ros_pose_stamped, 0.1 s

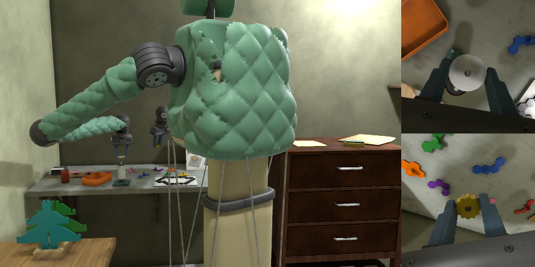R 767 -86 205, 30 7 -95, -30 95 -3, 30. L 773 139 165, 30 -4 -95, -15 -99 0, 46. Base. Camera -979 719 553, 83 -54 -15, -54 -84 0
right_pose: {position: {x: 0.7669, y: -0.0858, z: 0.2046}, orientation: {x: -0.153, y: 0.976, z: 0.009, w: 0.154}}
right_gripper: {position: 0.0300}
left_pose: {position: {x: 0.7733, y: 0.1385, z: 0.1647}, orientation: {x: 0.986, y: -0.073, z: 0.151, w: 0.010}}
left_gripper: {position: 0.0456}
base: {forward: 0.0000, left: 0.0000, turn_left: 0.000}

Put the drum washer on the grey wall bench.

right_pose: {position: {x: 0.7677, y: -0.0863, z: 0.2039}, orientation: {x: -0.153, y: 0.976, z: 0.010, w: 0.154}}
right_gripper: {position: 0.0220}
left_pose: {position: {x: 0.8243, y: 0.1172, z: 0.1618}, orientation: {x: 0.985, y: -0.082, z: 0.151, w: 0.011}}
left_gripper: {position: 0.0354}
base: {forward: 0.0001, left: 0.0000, turn_left: 0.000}
